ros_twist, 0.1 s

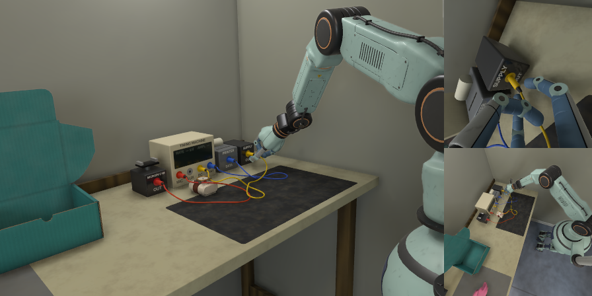R 700 -312 44, 77 -1 -64, -64 1 -77, 31, tips 0 28 102, 18 11 146, -18 11 147. Base. Camera -155 630 391, 71 -66 -24, -69 -73 -5

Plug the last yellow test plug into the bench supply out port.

twist: {linear: {x: -0.015, y: 0.000, z: 0.028}, angular: {x: 0.00, y: 0.00, z: 0.00}}
gripper: {position: 0.031}
thumb: {thumb_x: 0.000, thumb_y: 0.000, thumb_z: 0.000}
index: {index_x: 0.000, index_y: 0.000, index_z: 0.000}
middle: {middle_x: 0.000, middle_y: 0.000, middle_z: 0.000}
cmd_vel: {linear: {x: 0.000, y: 0.000}, angular: {z: 0.00}}
